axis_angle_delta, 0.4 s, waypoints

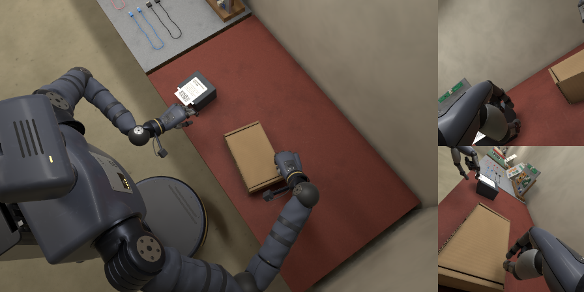R 550 -220 121, 7 16 -98, 42 89 17, 0, tips 15 38 125, 16 56 126, 6 44 74, -10 40 66, -21 39 60. L 424 121 95, 59 -5 -80, -81 -2 -59, 13, tips 16 -27 123, 16 -66 124, 6 -43 73, -10 -41 65, -22 -39 59. Base. Camera 263 -318 1115, 16 27 -95, 80 -60 -4

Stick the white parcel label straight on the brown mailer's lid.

right thumb: 0.0 0.0 0.0; index: 0.0 0.0 0.0; middle: 0.0 0.0 0.0; ring: 0.0 0.0 0.0; little: 0.0 0.0 0.0
left position: -2.6 10.6 -1.4; rotation: 0.21 -0.91 0.35 15.0; gripper: 2.0; thumb: 0.0 0.5 0.1; index: -0.1 -0.5 0.1; middle: 0.0 0.0 0.1; ring: 0.0 0.0 0.1; little: 0.1 0.0 0.1
base: 0.0 0.0 0.0
